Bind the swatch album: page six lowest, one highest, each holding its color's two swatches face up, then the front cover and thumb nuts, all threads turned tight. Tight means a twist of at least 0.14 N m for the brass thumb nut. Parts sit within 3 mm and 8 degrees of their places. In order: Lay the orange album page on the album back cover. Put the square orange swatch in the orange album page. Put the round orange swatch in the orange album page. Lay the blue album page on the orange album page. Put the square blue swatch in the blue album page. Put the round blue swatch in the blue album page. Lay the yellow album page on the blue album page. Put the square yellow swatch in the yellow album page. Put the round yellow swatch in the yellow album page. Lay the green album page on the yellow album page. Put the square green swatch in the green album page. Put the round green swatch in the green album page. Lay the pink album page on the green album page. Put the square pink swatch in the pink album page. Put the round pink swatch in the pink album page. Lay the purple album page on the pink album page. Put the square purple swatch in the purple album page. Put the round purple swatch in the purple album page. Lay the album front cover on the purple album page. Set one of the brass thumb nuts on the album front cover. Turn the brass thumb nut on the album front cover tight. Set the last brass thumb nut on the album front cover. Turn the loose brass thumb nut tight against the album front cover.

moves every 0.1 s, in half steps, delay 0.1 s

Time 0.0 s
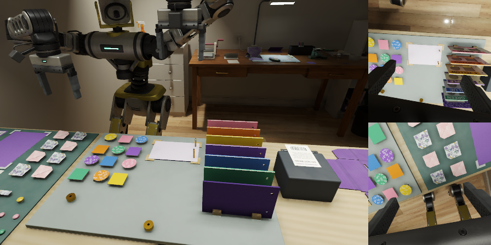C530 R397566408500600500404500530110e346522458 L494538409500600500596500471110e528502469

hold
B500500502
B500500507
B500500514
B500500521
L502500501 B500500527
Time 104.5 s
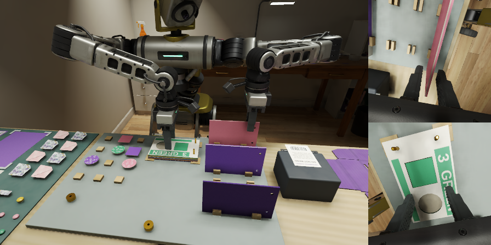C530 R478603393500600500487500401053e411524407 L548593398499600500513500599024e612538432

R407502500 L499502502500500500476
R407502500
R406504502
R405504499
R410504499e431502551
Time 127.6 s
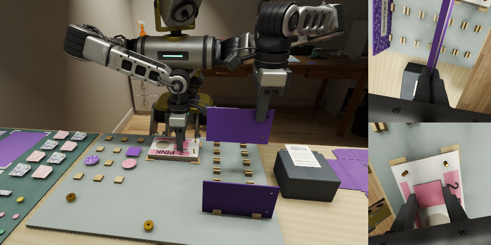C530 R492605393501600500488500401043e425525404 L542565364500600500513500599003e595517413

hold
hold
hold
hold
R498500499
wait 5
R500500500500500500510
R500500500500500500507
hold
hold
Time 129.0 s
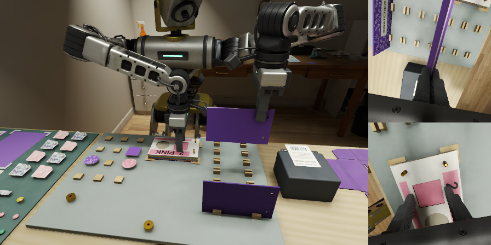C530 R492606393501600500488500401050e425525404 L542565364500600500513500599003e595517413

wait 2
R500490500
R498482499500500500503 L499500502502500501500
R481484493 L501500512512496503500
R461488484 L501500521522490506500
R438496473 L503500530530488508500
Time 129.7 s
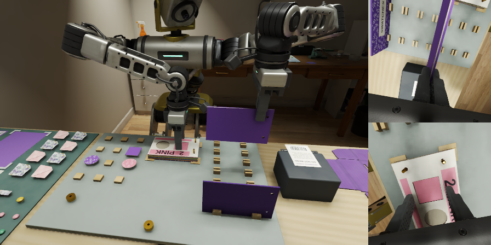C530 R489603392501600500488500401053e421524405 L543565365498600506511494599003e595517412

R422502465e435496516 L504500537533488509500
R414506461 L504498542535486510500
R414506461 L506498543535486510500
R413506463 L505498540536486508500
R416506462 L505498540536486508500
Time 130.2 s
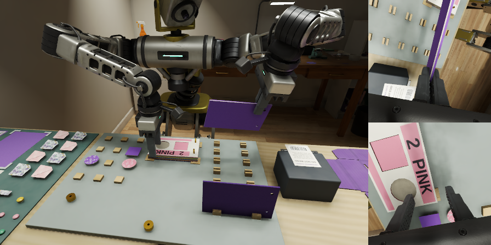C530 R467603382501600500488500401053e403525411 L544565376487592536500464593003e597521412

R427512467e457506520 L504496537535486510500
R445518476 L503496535535486510500
R469516485 L502496528531488508500
R487514494 L501496521525490508500
R496508498 L501498512515494505500
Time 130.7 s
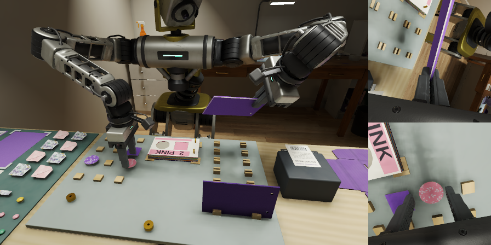C530 R452607376501600500488500401053e395528414 L545564386473574562493434575003e599525412

hold
R500500500500502500500
hold
hold
R502506501
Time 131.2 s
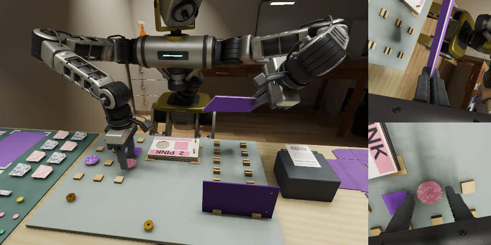C530 R452608376501600500487500401053e395528414 L545564386472572564493432573003e599525412

R500510500
R500510500
R500506500
hold
hold
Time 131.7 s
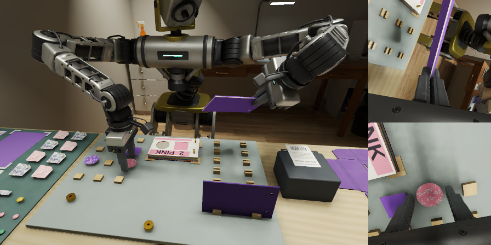C530 R452609376501600500487500401053e396529413 L545564386472572563493432573003e599525412

R500500500500500500482
hold
hold
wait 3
R500492500
R502482501
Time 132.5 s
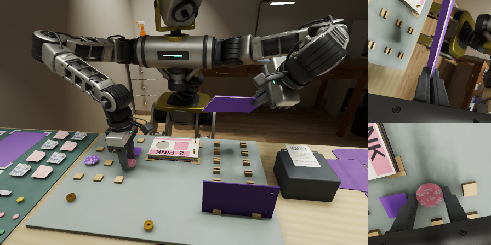C530 R452609376501600500487500401043e395529413 L545564386472572563493432573003e599525412

R511470510
R522466519
R545476535
R566492552e538482485
R574500559502498501500e549482481
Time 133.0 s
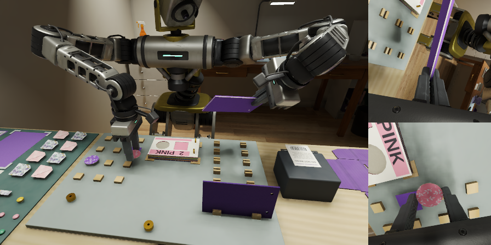C530 R462603383500600500487500401043e400524412 L545564386472572564493432573003e599525412

R572502559
R561508549
R547512536
R527512522
R509510509
